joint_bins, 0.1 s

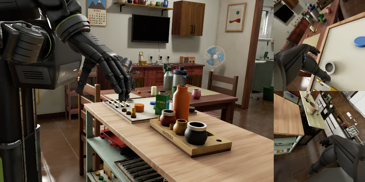R joints 67 113 -52 132 87 -66 37, 360 -420 319, 0 0 -100, 98 -18 0, 81, tips 13 -10 103, 18 89 104, 3 90 105, -11 90 102, -24 88 86. L joints 98 113 -119 106 41 -66 92, 274 648 90, 0 0 -100, -15 -99 0, 77, tips 13 6 105, 20 -84 105, 5 -85 105, -8 -34 55, -18 -32 50. Torso joints 798. Base. Camera 479 -873 426, -11 97 -21, 99 12 4

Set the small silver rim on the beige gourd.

128 128 128 128 128 128 128 255 128 128 128 128 128 128 128 128 128 128 128 128 128 128 128 128 127 126 127 127 129 129 245 128 128 128 128 128 128 128 128 128 128 128 128 128 128 128 128 128 128 128
